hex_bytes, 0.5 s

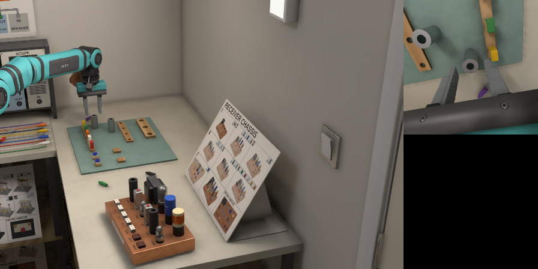R -434 865 2077, 0 100 0, -94 0 -33, 42. Base. Camera 948, 0 42 91, 100 0 0

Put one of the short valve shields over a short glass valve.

7F87FA9418008008009F6800800800
